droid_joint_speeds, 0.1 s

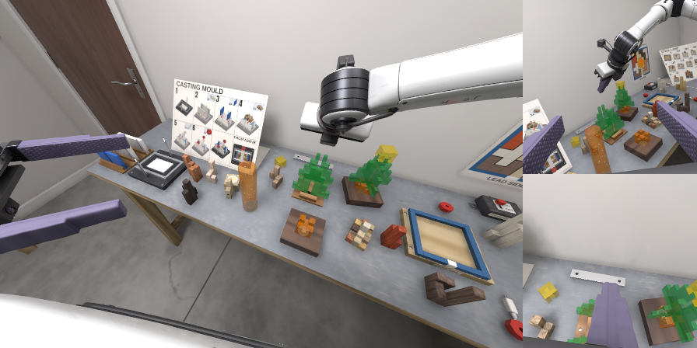R joints 121 18 -118 104 -113 73 104, 590 -97 233, 70 -17 -69, -23 -97 1, 0. L joints -14 29 69 144 -54 86 -27, 282 247 341, 58 -80 -14, -81 -58 -4, 128. Torso joints 385. Base. Camera 149 15 515, 68 12 -72, 18 -98 0

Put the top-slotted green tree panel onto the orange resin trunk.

[-0.01, 0.01, -0.01, 0.03, -0.01, 0.00, 0.02, 0.69, 0.00, 0.00, -0.01, 0.00, -0.01, -0.01, 0.00, 0.00, 0.000, 0.000, 0.000, 0.00]
